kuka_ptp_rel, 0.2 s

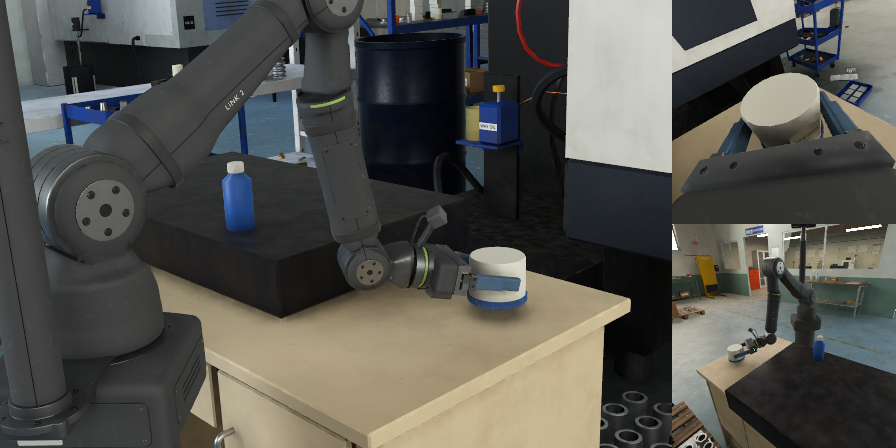R joints 46 64 103 -150 66 -7, 379 -516 66, 27 -94 -21, -96 -28 0, 88. Camera -909 -367 542, 95 8 -29, 7 -100 -5

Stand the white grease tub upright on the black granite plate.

PTP_REL {A1 -0.01, A2 -1.97, A3 0.90, A4 0.25, A5 -0.91, A6 -0.59}
GRIP(79.6)
